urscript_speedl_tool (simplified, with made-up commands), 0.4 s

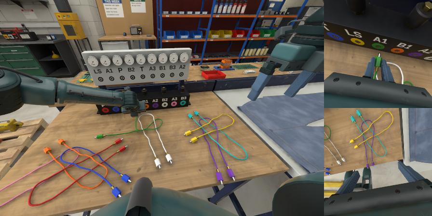R 308 159 258, 0 100 0, 99 0 15, 110. L -145 411 471, -8 80 60, 99 -1 14, 18. Base. Camera 455, 0 63 77, 100 0 0

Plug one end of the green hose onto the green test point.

right: speedl(in_tool([0.000, 0.000, 0.000, 0.00, 0.00, 0.00]), a=5)
right: rq_move(0)
left: speedl(in_tool([0.021, -0.015, 0.016, 0.00, 0.02, 0.00]), a=5)
left: rq_move(254)
set_base([0.000, 0.000, 0.000])
